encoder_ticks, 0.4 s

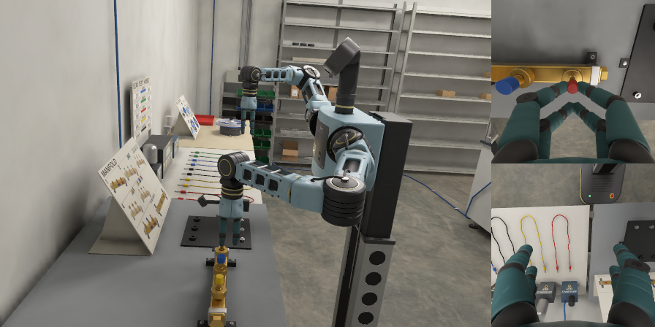R joints -4 119 23 120 -56 90 127, 362 -306 300, 0 0 -100, 0 100 0, 112, tips 19 -66 131, 19 66 131, -19 66 131, -19 -66 131. L joints 57 75 -60 119 -99 92 -46, 405 311 110, 1 0 -100, 3 -100 0, 8, tips 18 11 130, 19 -13 130, -19 -4 131, -19 6 130. Torso joints 756. Base. Camera 396 1271 639, -2 -95 -30, -100 0 7
2006,3401,2308,3416,1411,3071,3495,112,19,-66,131,19,66,131,-19,66,131,-19,-66,131,2691,2897,1367,3404,922,3089,1522,8,18,11,130,19,-13,130,-19,-4,131,-19,6,130,756,0,0,2048

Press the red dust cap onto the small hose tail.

2011,3399,2307,3418,1411,3074,3496,112,19,-66,131,19,66,131,-19,66,131,-19,-66,131,2699,2897,1373,3404,934,3105,1522,0,18,-7,122,19,16,112,-19,24,111,-19,-22,111,756,0,0,2048
